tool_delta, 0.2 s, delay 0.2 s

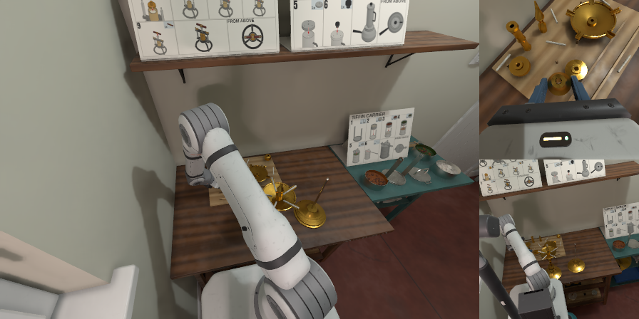R -93 759 606, 40 77 50, 78 0 -63, 47. Base. Camera 823, 0 71 71, 100 0 0

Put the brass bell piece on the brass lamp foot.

R590581485473500531486 B500500500
